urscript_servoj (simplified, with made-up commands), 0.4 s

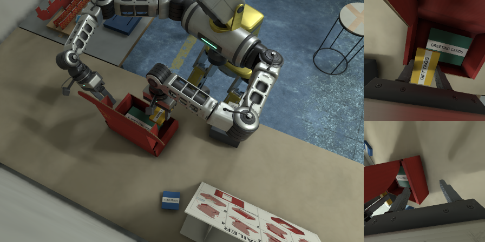R joints 100 44 -97 74 -50 80 -163, 513 -174 75, -10 56 -82, 15 -81 -57, 76. L joints 101 20 -82 98 -84 101 -90, 419 35 107, 10 2 -99, 19 -98 -1, 49. Torso joints 226. Base. Camera 696 413 990, -31 -30 -90, -68 73 -1
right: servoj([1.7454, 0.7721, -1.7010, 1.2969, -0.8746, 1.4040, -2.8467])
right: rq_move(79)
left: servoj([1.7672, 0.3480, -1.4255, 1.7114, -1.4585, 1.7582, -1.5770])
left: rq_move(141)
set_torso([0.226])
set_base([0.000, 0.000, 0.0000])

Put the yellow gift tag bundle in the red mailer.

left: servoj([1.7494, 0.0603, -1.4686, 1.3516, -1.5265, 1.7111, -1.6554])
left: rq_move(164)
set_base([0.000, 0.000, 0.0002])
